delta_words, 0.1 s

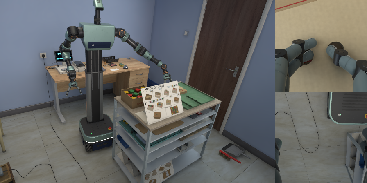R -606 950 1730, 1 100 0, 84 -1 54, 126, tips 0 -75 146, 12 74 147, -12 74 147. L 441 837 1873, 35 82 -46, -91 18 -37, 17, tips 0 17 145, 12 -15 146, -12 -19 147. Base. Camera 1751, 4 45 89, 100 -9 0

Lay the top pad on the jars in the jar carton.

R right 1 tipaway 0i500500500m500500500 L right 1 down 1 away 1 tipaway 0 close 17t500480490i500515493m500519492
